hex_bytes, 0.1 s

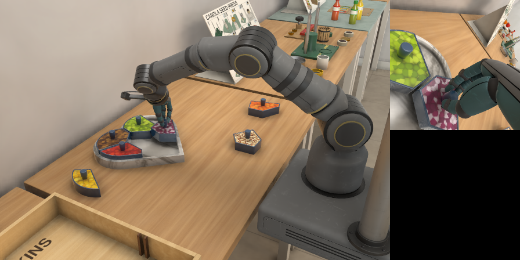R -108 593 1052, 1 100 1, 33 -1 94, 11, tips 12 28 104, 20 50 105, 5 52 105. Base. Camera 1467, -1 51 86, 100 2 0

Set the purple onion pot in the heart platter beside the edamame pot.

801808821800800800FFF800800800800800800800800800800800800
